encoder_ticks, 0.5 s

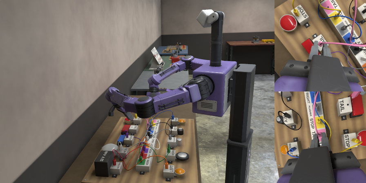R joints 95 27 74 99 -46 -62 -34, 434 48 116, -18 50 -85, 94 35 0, 12. L joints 74 53 102 85 -35 -102 -54, 515 209 116, -23 -49 -84, -91 42 0, 16. Torso joints 744. Base. Camera -319 1486 749, 50 -82 -29, -86 -51 -4
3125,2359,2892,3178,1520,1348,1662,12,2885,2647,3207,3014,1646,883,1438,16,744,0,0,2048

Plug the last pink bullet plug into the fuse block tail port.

3085,2345,2865,3156,1482,1394,1627,0,2849,2632,3191,2989,1606,936,1383,0,744,0,0,2048
